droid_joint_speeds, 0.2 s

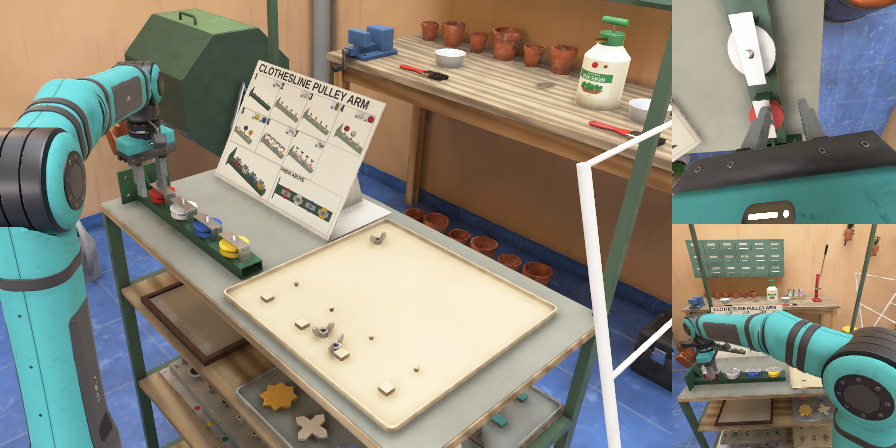R joints -56 0 100 0 79 -45, 399 493 76, 0 0 -100, -98 -19 0, 39. Camera -21 -685 667, 53 69 -49, 80 -61 2

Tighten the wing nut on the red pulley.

[-0.13, 0.08, -0.08, -0.01, 0.00, -0.02, 0.65]
